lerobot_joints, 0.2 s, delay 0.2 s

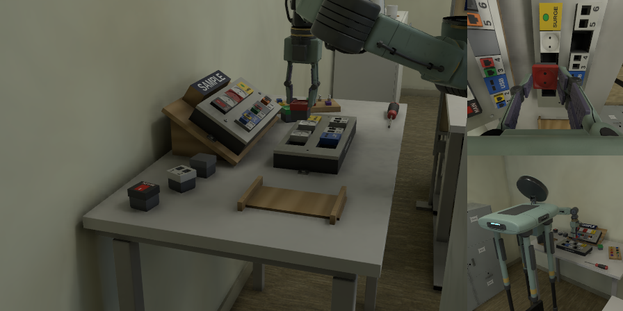R joints -45 109 76 123 67 91 18, 583 -134 134, 2 0 -100, -99 15 -1, 44. Torso joints 618. Base. Camera 495 1167 464, 18 -92 -35, -98 -19 -1
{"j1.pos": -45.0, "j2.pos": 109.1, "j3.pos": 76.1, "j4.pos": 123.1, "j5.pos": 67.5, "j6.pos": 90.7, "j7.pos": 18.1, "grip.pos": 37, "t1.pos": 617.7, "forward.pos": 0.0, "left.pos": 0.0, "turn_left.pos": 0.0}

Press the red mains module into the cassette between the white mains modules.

{"j1.pos": -43.3, "j2.pos": 105.9, "j3.pos": 77.8, "j4.pos": 125.4, "j5.pos": 70.2, "j6.pos": 90.3, "j7.pos": 14.4, "grip.pos": 27, "t1.pos": 618.2, "forward.pos": -0.1, "left.pos": 0.0, "turn_left.pos": 0.0}
